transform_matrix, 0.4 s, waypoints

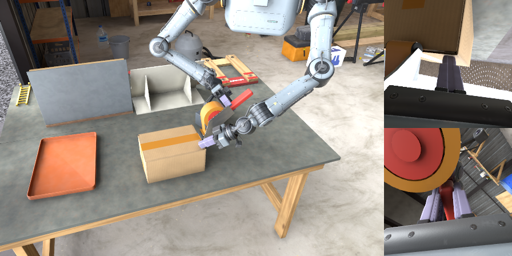R 382 -56 268, 85 53 0, -31 50 -81, 22. L 529 -144 153, 13 -82 -56, 99 16 0, 0. Base. Camera 1478 48 999, -76 -19 -62, -25 97 1
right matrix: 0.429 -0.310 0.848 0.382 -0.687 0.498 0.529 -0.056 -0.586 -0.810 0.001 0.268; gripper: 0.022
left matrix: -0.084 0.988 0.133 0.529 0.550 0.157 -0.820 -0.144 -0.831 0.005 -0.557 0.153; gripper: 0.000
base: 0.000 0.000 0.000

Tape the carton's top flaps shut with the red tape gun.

right matrix: 0.441 -0.303 0.845 0.387 -0.691 0.485 0.535 -0.065 -0.572 -0.820 0.005 0.244; gripper: 0.000
left matrix: -0.092 0.987 0.131 0.527 0.565 0.160 -0.809 -0.144 -0.820 0.000 -0.573 0.145
